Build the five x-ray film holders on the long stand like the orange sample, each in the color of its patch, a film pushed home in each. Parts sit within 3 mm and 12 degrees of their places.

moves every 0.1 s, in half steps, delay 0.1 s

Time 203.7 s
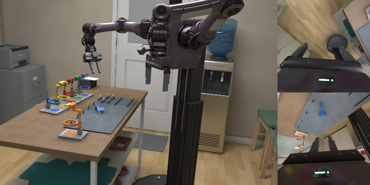C517 R442605698532582453584499554031e476537780 L522581544500600500447500585110e593493563

B505509494
B511520489
B516530483
B521538478
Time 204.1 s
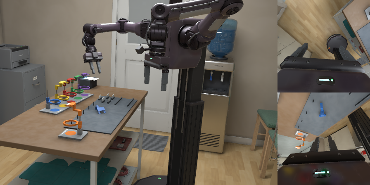C517 R443605697531582452585499553031e478537777 L520580541500600500449500586110e591493557

B526545475
B529551472
B530554469
R503500503 B531555467
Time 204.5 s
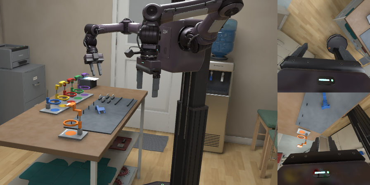C517 R445605682527582450589499546031e486537760 L510581521500600500455500589110e582493533

B531554468
B530552470
B527548472
B524542475
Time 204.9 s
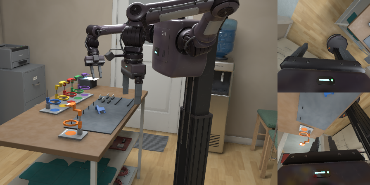C517 R447605666522582448593499537031e496537740 L495581499500600500464500593110e568493504

B520535480
B515527485
B509517490
B503507496
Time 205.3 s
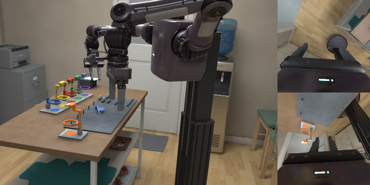C517 R446605654519582447595499531031e501537725 L484581484500600501471500596110e557493485

hold
hold
hold
hold
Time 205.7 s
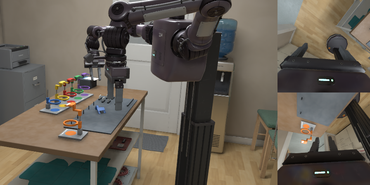C517 R447605654518582446595499530031e501537724 L483580484500600500471500596110e556493483

hold
hold
hold
hold
